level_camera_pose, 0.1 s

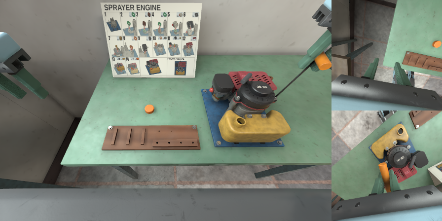R 328 162 246, 0 100 0, -93 0 36, 15. L -320 210 202, -1 100 0, 100 1 0, 44. Base. Head 0 54. Camera 397, 0 81 58, 100 0 0
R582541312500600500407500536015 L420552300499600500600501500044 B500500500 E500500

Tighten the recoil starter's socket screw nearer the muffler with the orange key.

R582541312500600500429500571000
